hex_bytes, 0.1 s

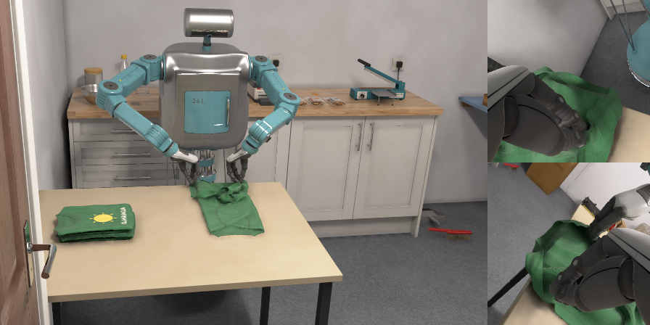R -163 823 1987, 13 99 2, 97 -13 20, 0, tips 15 47 124, 25 48 125, 5 48 125. L 20 818 2004, 12 99 -4, 94 -12 -31, 0, tips 14 -39 125, 23 -48 125, 6 -49 126. Base. Camera 856, 2 35 94, 100 -5 0

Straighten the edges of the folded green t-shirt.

80E8067C3813807804FFF7EF76F84180F85F82D7FA83981F81080E7CA8128127D2FED800800800800800800800800800800800800
